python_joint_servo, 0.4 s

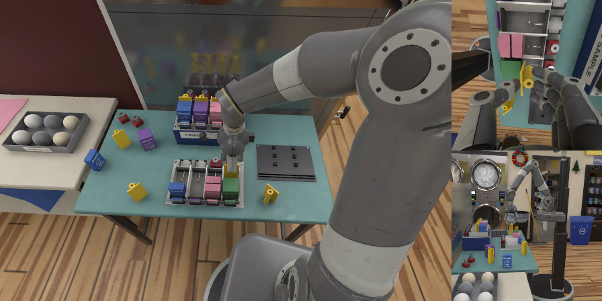R joints -4 22 37 122 -30 51 26, 403 262 1038, -4 -1 -100, 97 22 -4, 24, tips 0 -24 176, 30 18 177, 0 23 179, -30 18 177. Torso joints 847. Base. Head 15 56. Camera 9 176 1704, 54 15 -83, 27 -96 0
arm.servo_j([-0.073, 0.380, 0.644, 2.125, -0.532, 0.893, 0.446])
arm.gripper.move(0.024)
arm.move_thumb(0.000, -0.024, 0.176)
arm.move_index(0.030, 0.018, 0.177)
arm.move_middle(0.000, 0.023, 0.179)
arm.move_ring(-0.030, 0.018, 0.177)
torso.move(0.847)
base.move(0.000, 0.000, 0.000)
head.move(0.270, 0.978)

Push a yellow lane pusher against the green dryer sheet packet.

arm.servo_j([-0.110, 0.433, 0.604, 2.147, -0.565, 0.805, 0.519])
arm.gripper.move(0.009)
arm.move_thumb(0.000, -0.018, 0.174)
arm.move_index(0.030, 0.017, 0.177)
arm.move_middle(0.000, 0.015, 0.177)
arm.move_ring(-0.030, 0.017, 0.177)
